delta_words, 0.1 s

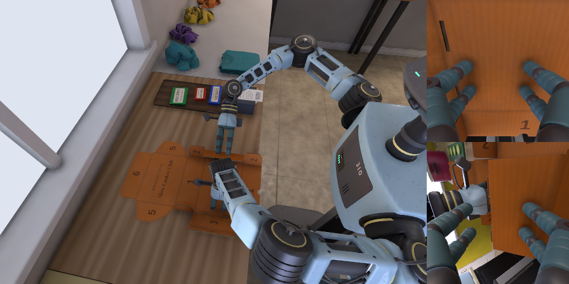R 32 705 456, -14 58 -80, 10 82 57, 60, tips 19 -38 131, 19 38 131, -19 37 131, -19 -38 131. L 21 829 323, 0 100 0, 16 0 99, 60, tips 19 38 131, 19 -38 131, -19 -38 131, -19 38 131. Base. Camera 846, -1 82 57, 100 1 0

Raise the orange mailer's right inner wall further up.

R near 6 tipaway 0 close 1i500500500m500500500r500500500 L down 2 tipaway 0 open 1t500500500i500501500m500500501r500501500 B500500500
